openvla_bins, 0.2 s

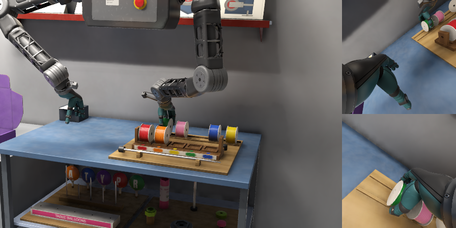R -31 55 1897, -3 97 23, 30 -21 93, 74, tips 16 4 124, 21 93 126, 4 93 125, -13 93 121. L -403 17 1685, -3 97 23, -30 21 -93, 96, tips 15 12 123, 21 -106 124, 4 -106 125, -13 -107 122. Base. Camera 544, 3 -97 -23

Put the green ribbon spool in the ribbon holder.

123 114 107 128 128 128 157 128 128 128 128 128 128 128 128 128 128 128 128 128 128 128 128 128 128 255 128 128 128 128 128 128 128 128 128 128 128 128 128 128 128
